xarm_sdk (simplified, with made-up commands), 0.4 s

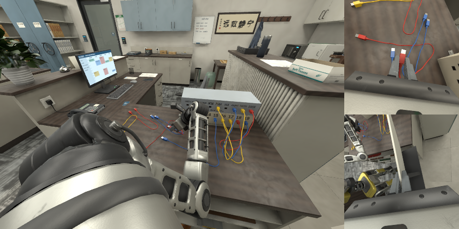R 452 -323 329, 4 58 -82, 77 -54 -35, 4. L 359 450 87, -20 58 -79, 95 32 -1, 14. Base. Head 55 35. Camera 91 72 501, 47 67 -57, 82 -57 0
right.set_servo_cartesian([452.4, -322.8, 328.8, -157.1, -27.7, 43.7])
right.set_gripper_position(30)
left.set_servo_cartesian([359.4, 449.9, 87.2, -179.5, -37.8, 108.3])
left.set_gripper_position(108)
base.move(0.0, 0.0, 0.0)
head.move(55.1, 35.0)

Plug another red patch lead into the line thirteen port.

right.set_servo_cartesian([451.8, -323.1, 330.2, -156.6, -27.7, 43.5])
right.set_gripper_position(0)
left.set_servo_cartesian([438.3, 431.8, 98.5, -179.8, -37.0, 78.4])
left.set_gripper_position(0)
